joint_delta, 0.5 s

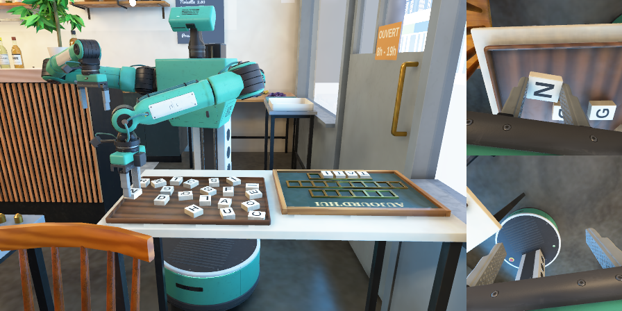R joints 108 70 -84 133 -70 102 -104, 387 -301 254, 0 0 -100, -18 -98 0, 110. L joints 96 12 -109 71 101 -75 -32, 682 22 64, 1 0 -100, -100 -2 -1, 43. Torso joints 569. Base. Camera 1423 529 429, -92 -25 -30, -26 97 -1

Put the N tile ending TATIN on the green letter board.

R501500501499501501499500 L551673471733472520579491 T499 B500500500
